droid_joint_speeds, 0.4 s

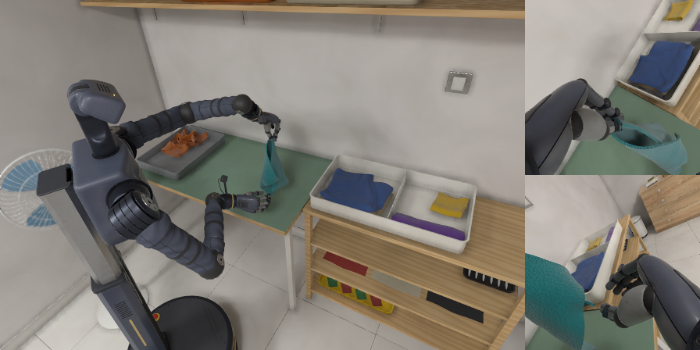R joints 26 7 -69 91 -47 -85 162, 557 24 953, 86 38 -33, 41 -91 0, 21, tips 15 29 124, 21 65 125, 4 65 125, -13 66 122, -28 69 109. L joints 85 23 -70 87 46 -92 59, 652 87 1172, 6 8 -100, -100 -7 -7, 0, tips 15 -40 126, 24 -50 126, 6 -51 126, -10 -43 56, -22 -41 51. Torso joints 787. Base. Camera 137 -986 1880, 31 74 -60, 89 -45 -9

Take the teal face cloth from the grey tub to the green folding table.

[0.02, -0.13, 0.01, -0.20, -0.03, -0.01, 0.06, 0.77, 0.000, 0.000, 0.000, 0.000, 0.000, 0.000, 0.000, 0.000, 0.000, 0.000, 0.000, 0.000, 0.000, 0.000, 0.000, 0.00, 0.00, 0.00, 0.00, 0.00, 0.00, 0.00, 1.00, 0.000, 0.000, 0.000, 0.000, 0.000, 0.000, 0.000, 0.000, 0.000, 0.000, 0.000, 0.000, 0.000, 0.000, 0.000, 0.000, 0.000, 0.000, 0.000]
